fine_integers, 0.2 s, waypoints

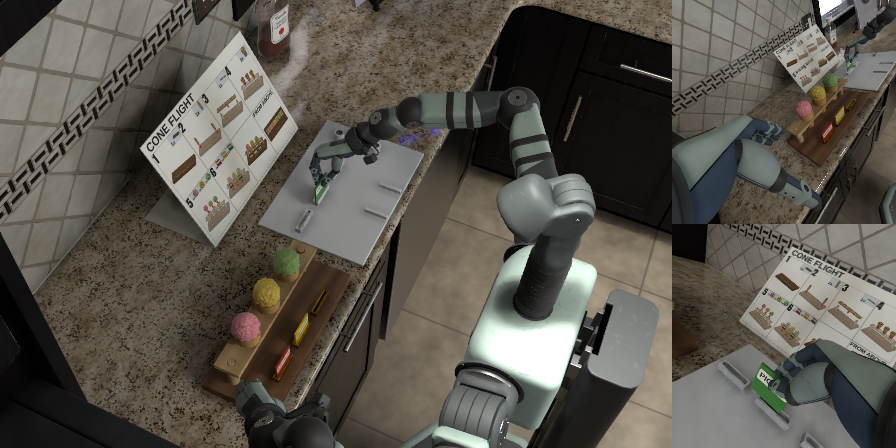R 589 -273 87, 6 44 -90, 98 16 15, 0, tips 13 33 104, 17 46 105, 4 43 105, -10 41 102. L 382 330 259, -14 -39 -91, -94 33 0, 81, tips 13 10 103, 18 -89 104, 3 -90 105, -11 -90 102. Base. Camera 64 819 1506, 25 -56 -79, -90 -43 2
58949,-27279,8698,-18070,-21976,-5703,0,1343,3293,10358,1691,4597,10498,357,4331,10462,-1039,4063,10153,38171,33018,25859,16049,-22643,3452,8060,1261,1030,10331,1775,-8901,10426,336,-8950,10525,-1056,-9013,10209,0,0,0

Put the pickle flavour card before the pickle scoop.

57157,-23373,11041,-17989,-21861,-5828,44,1405,4344,9936,1674,3858,10215,389,4094,10346,-1015,3975,10095,38162,33040,25856,16053,-22649,3455,8060,1259,1026,10332,1775,-8897,10428,336,-8946,10526,-1057,-9014,10208,3,4,1
